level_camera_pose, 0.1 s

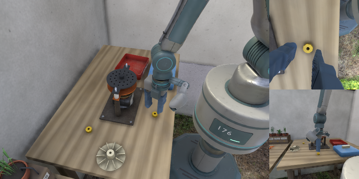R 101 566 472, 4 100 -3, 82 -5 -57, 38. Base. Camera 620, 0 69 72, 100 0 0
R525641368504600497582495443038 B500500500

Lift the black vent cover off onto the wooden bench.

R524628368504600497580495440038
